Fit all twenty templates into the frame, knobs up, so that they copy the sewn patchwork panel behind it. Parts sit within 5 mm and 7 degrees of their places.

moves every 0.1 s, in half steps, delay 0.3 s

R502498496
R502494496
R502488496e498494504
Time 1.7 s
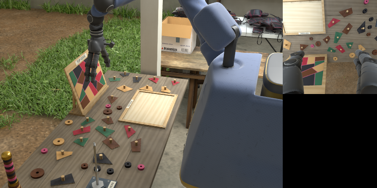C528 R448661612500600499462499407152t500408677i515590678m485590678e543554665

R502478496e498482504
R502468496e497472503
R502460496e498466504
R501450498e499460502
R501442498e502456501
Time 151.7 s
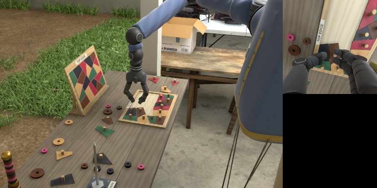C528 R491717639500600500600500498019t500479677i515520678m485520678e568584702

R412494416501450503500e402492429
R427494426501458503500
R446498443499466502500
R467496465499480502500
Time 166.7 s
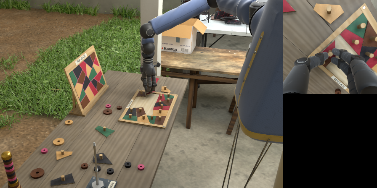C528 R510725687500600500545500411007t500485676i515515678m485514678e604593713

R503508499
R503508499
R503506499
R502504501
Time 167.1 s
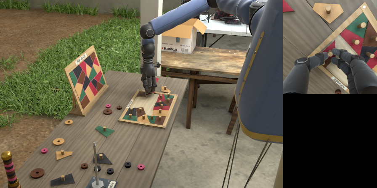C528 R510726687500600500545500411007t500485676i515515678m485514678e604594713

R499500502
R499498502
R500498500
R503500499t500501500
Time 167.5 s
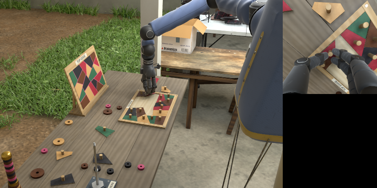C528 R510728688500600500545500410007t500485676i515515678m485514678e603594713

Ri500499500
R501498498t500499500i500501500m500501500
R501498498t500498500i500502500m500503500
Rt500496500i500504500m500504500
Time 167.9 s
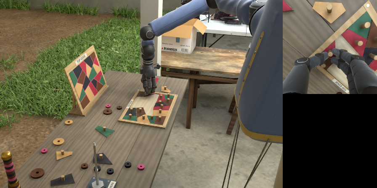C528 R510728688500600500545500410008t500485676i515515678m485514678e603594713

Rt500496500i500504500m500504500
Rt500496500m500503500
hold
hold
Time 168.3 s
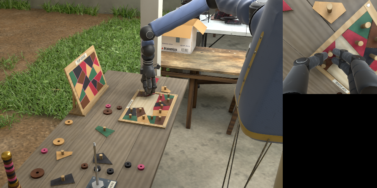C528 R510728689500600500545500410013t500482676i515518678m485517678e603594713

Rm500501500
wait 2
R501488498
R501478498
R503464497
R507454499500498500500
R522454505500488500500
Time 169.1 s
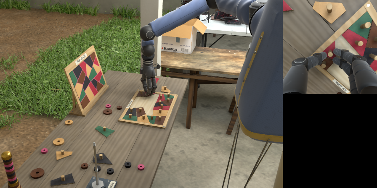C528 R510728689500600500545500410019t500479676i515520678m485520678e603594713

R538460512500478500500
R562474523500464500500
R577486530500454500500
R580494531500452500500
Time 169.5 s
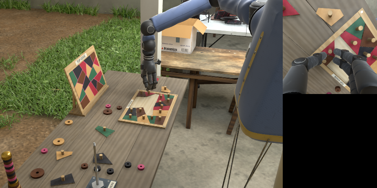C528 R512720689500600500548500412019t500479676i515520678m485520678e608592714

R568496524500458500500
R546498515500472500500
R524498505500486500500
R508498501
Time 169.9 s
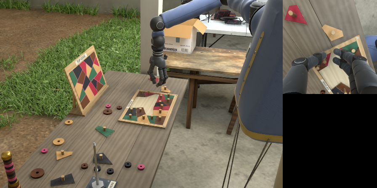C528 R526717695499600500571501430019t500479676i515520678m485520678e623590715

hold
hold
R503496497
hold
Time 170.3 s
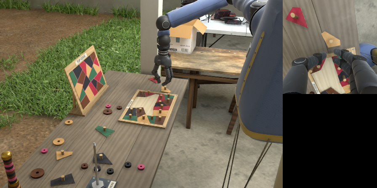C528 R532717697499600500580501441019t500479676i515520678m485520678e630589715

hold
R508506506
R515516515
R521530524
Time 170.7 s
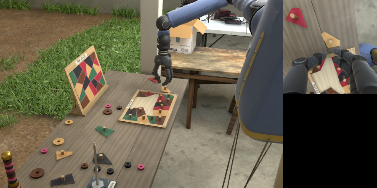C528 R532717698499600500580501440019t500479676i515520678m485520678e630589715

R522538524
R520540519
R513532510t500504500i500496500m500496500
R506520502t500505500i500495500m500495500
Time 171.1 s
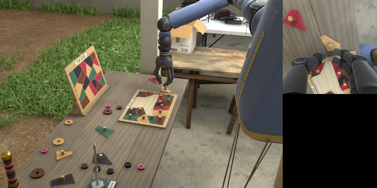C528 R535721701499600500580501440019t500479676i515520678m485520678e632590715

R503510499t500505500i500495500
R501502498t500501500i500499500m500499500
Rt500502499i500498499m500499499
hold
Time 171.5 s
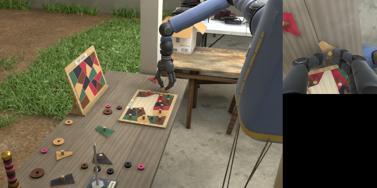C528 R537728704500600500580500440013t500482677i515517678m485517678e632591715

Rm500499500
hold
Rt500501500
R501494498
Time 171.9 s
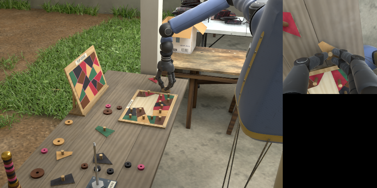C528 R537729704499600500580501440009t500484676i515515678m485515677e631591715

R501486498
R502474496
R502460496500498500500
R500452494500494500500
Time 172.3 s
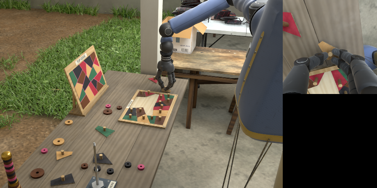C528 R537729704499600500580501440009t500484676i515515678m485515678e632591715

R493454486500480500500
R486460477500460500500
R476476464500436500500
R467488454500416500500e457500504
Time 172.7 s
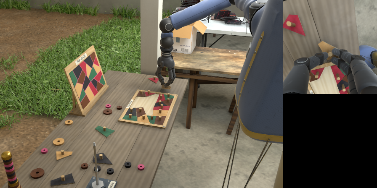C528 R537721703499600500582501443009t500484676i515515678m485515678e634590715

R464496446501402498500e447500502
R460494445500398500500e444500500
R463498443500396500500
R462496445500398500500
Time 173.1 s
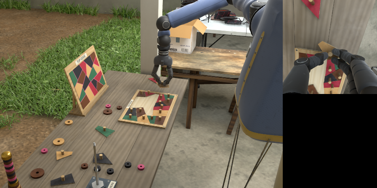C528 R531717696499600500599501490009t500484676i515515678m485515678e630590715

R467500449500408500500
R472504458499422502500
R482516471499446502500
R490526483499468502500
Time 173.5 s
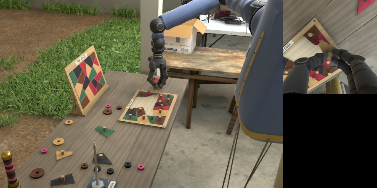C528 R523717685500600500580500559009t500484676i515515678m485515678e619590715

R497528492500486500500
R500522496
R502512496
hold
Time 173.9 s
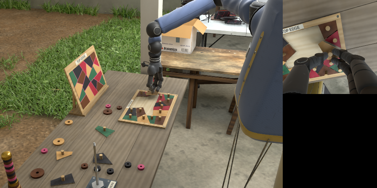C528 R519722680500600499555501584009t500484676i515515678m485515678e611592714

hold
hold
R503500499500498500500
R502506501500496500500e496494500
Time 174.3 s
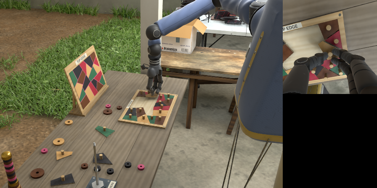C528 R519725679500600499555501584009t500484676i515515678m485515678e610593714

R502510501e492500499
R501508498e498504499
R504506500i500499500e500504500
R506502502
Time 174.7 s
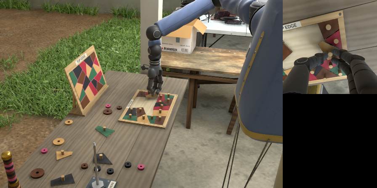C528 R519726680500600499553501585009t500484676i515515678m485515678e609592714

R506500502
R506498502
hold
R503500499
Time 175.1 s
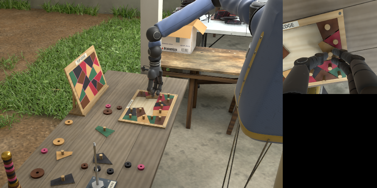C528 R520728680500600499553501585009t500484676i515516678m485515678e609592714

Ri500499500
Rt500499500i500501500m500501500
R501498498t500498500i500503500m500503500
Rt500496500i500504500m500504500
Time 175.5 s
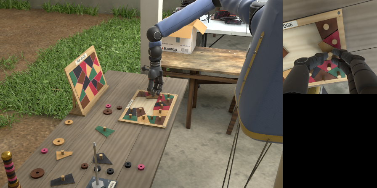C528 R520728681500600499553501585009t500484676i515515678m485515678e610592714

Ri500504500
Rt500497500m500502500
Rm500502500
hold
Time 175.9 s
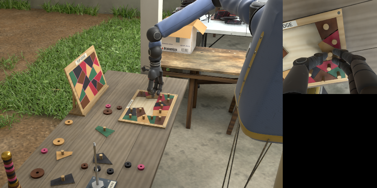C528 R520728681500600499553501585014t500481676i515518678m485518678e610593714

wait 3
R503488499
R503478499
R502464496
R497454492500502500500
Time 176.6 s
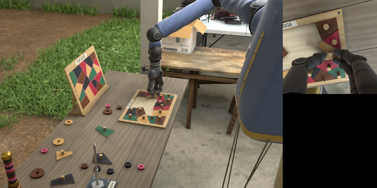C528 R520728681500600499553501585019t500479676i515520678m485520678e610593714

R488452482500510500500
R476460469500520500500
R455474447500536500500
R439486427501552498500
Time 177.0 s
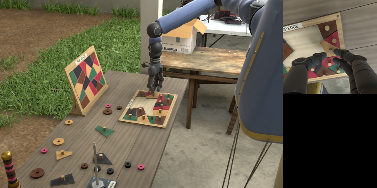C528 R519721680500600499554501584019t500479676i515520678m485520678e612591714

R426494411501564498500e397508481
R421496404503570499500e389506476
R418496401502572501500e387514469
R418494399500572500500e391514466
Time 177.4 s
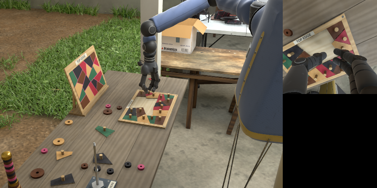C528 R509717668500600499577501564019t500479676i515520678m485520678e602591713

R420496400500572500500
R418496401500574500500
R418494401502574501500
R418496399501572503500e387496438
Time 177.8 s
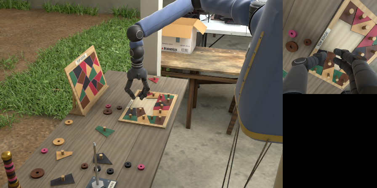C528 R492717648500600499598500518019t500479676i515520678m485520678e578593706

R418496399501572503500e392488436
R418494401499572502500e396494431
R420498400500572500500e399492426
R419494404501572503500e403494421
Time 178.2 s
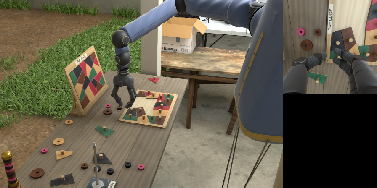C528 R474716628500600500594501466019t500479676i515520678m485520678e554596695

R419494404501572503500e407496416
R425496408500568500500e414492415
R437494422499556502500e429498425
R453494441501544503500e455510447
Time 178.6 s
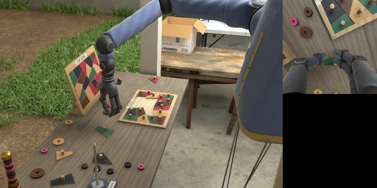C528 R457717607500600501564501423019t500479676i515520678m485520678e531593678

R473498465499528502500e473512467
R488496482499514502500e487508484
hold
hold
